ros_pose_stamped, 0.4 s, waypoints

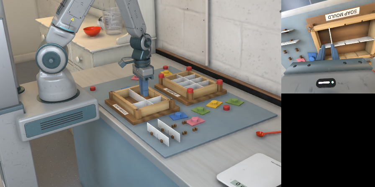R 411 -55 107, 0 -1 -100, 12 99 -1, 17. Base. Camera -344 -1343 742, 46 80 -39, 85 -52 -5
pose: {position: {x: 0.4107, y: -0.0550, z: 0.1071}, orientation: {x: 0.061, y: 0.998, z: -0.003, w: 0.002}}
gripper: {position: 0.0171}
base: {forward: 0.0000, left: 0.0000, turn_left: 0.000}

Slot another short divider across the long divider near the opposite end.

pose: {position: {x: 0.4040, y: -0.1230, z: 0.1005}, orientation: {x: 0.309, y: 0.951, z: -0.001, w: 0.002}}
gripper: {position: 0.0211}
